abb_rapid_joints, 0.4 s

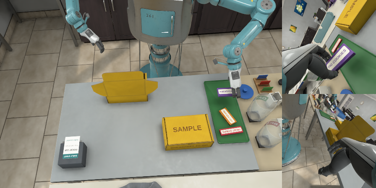R joints 110 108 -119 128 107 -54 -48, 289 -348 924, -8 5 -100, 50 87 0, 69, tips 15 5 125, 21 89 125, 4 89 125. L joints 59 83 -69 116 37 -64 57, 460 472 912, -4 26 -96, -97 -23 -2, 47, tips 15 -15 124, 21 -76 125, 4 -77 125. Torso joints 305. Base. Camera 1199 184 1950, -51 -16 -84, -22 98 -5
T_ROB_R: MoveAbsJ [109.8,107.6,-118.9,128.3,107.3,-54.5,-48.1], vmax, fine, tool0;
T_ROB_R: g_MoveTo 69.3;
T_ROB_R: Set_thumb [15.0,4.6,124.7];
T_ROB_R: Set_index [20.9,88.7,125.4];
T_ROB_R: Set_middle [4.1,89.2,125.3];
T_ROB_L: MoveAbsJ [59.0,82.9,-69.2,115.9,36.7,-64.0,56.8], vmax, fine, tool0;
T_ROB_L: g_MoveTo 46.6;
T_ROB_L: Set_thumb [15.0,-15.1,124.4];
T_ROB_L: Set_index [21.4,-76.1,125.0];
T_ROB_L: Set_middle [3.9,-77.1,125.0];
Set_torso [304.9];
Set_base [0.0,0.0,0.0];

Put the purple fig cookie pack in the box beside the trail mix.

T_ROB_R: g_MoveTo 69.6;
T_ROB_R: Set_thumb [15.2,4.3,124.7];
T_ROB_R: Set_index [20.8,88.9,125.4];
T_ROB_R: Set_middle [4.0,89.3,125.3];
T_ROB_L: MoveAbsJ [62.5,84.8,-65.4,118.3,42.8,-68.5,52.3], vmax, fine, tool0;
T_ROB_L: g_MoveTo 31.8;
T_ROB_L: Set_thumb [15.3,-25.8,123.3];
T_ROB_L: Set_index [21.2,-69.0,124.0];
T_ROB_L: Set_middle [3.9,-73.1,124.3];
Set_base [0.0,-0.2,0.0];
